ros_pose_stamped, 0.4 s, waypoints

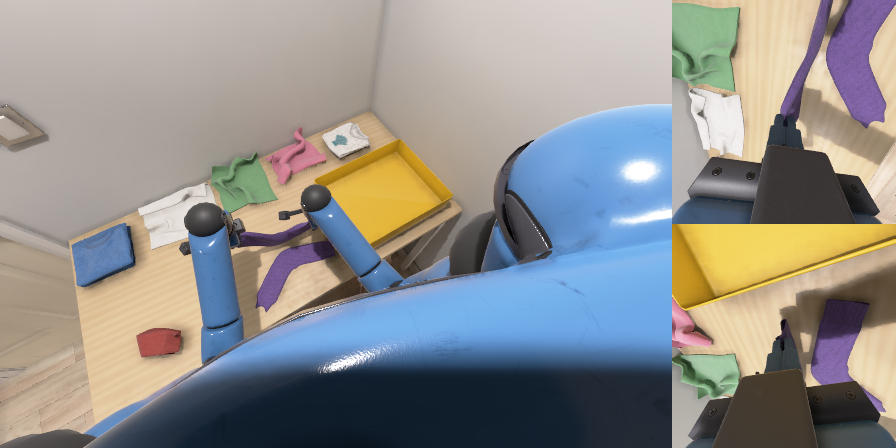R 474 -129 94, 27 0 -96, -96 1 -27, 4. L 484 108 165, 27 -1 -96, -96 2 -27, 4. Base. Camera 87 -27 851, 40 -19 -89, -43 -90 0
right_pose: {position: {x: 0.4740, y: -0.1290, z: 0.0941}, orientation: {x: -0.699, y: 0.702, z: -0.097, w: 0.097}}
right_gripper: {position: 0.0038}
left_pose: {position: {x: 0.4837, y: 0.1076, z: 0.1651}, orientation: {x: -0.692, y: 0.709, z: -0.099, w: 0.097}}
left_gripper: {position: 0.0041}
base: {forward: 0.0000, left: 0.0000, turn_left: 0.000}

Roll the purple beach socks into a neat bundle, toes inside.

right_pose: {position: {x: 0.4651, y: -0.1294, z: 0.0964}, orientation: {x: -0.697, y: 0.700, z: -0.110, w: 0.111}}
right_gripper: {position: 0.0058}
left_pose: {position: {x: 0.4657, y: 0.1071, z: 0.1697}, orientation: {x: -0.698, y: 0.699, z: -0.112, w: 0.111}}
left_gripper: {position: 0.0056}
base: {forward: 0.0000, left: -0.0001, turn_left: 0.000}
